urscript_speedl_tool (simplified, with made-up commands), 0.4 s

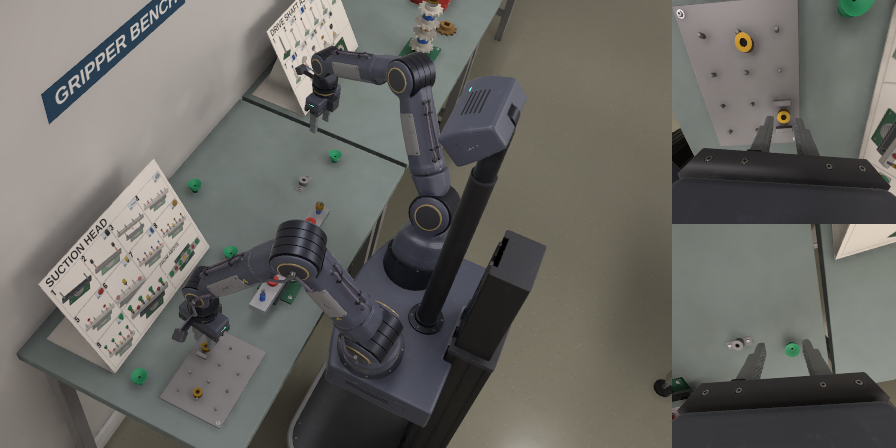R 121 1438 1533, 1 100 0, 57 -1 82, 52. L -133 1518 848, 0 100 0, -83 0 56, 29. Base. Camera 1571, 9 77 63, 99 -12 0

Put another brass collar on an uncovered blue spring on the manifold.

right: speedl(in_tool([0.000, 0.001, 0.000, 0.00, 0.00, 0.00]), a=5)
right: rq_move(134)
left: speedl(in_tool([-0.003, -0.002, 0.001, 0.00, 0.00, 0.00]), a=5)
left: rq_move(187)
set_base([0.000, 0.000, 0.000])
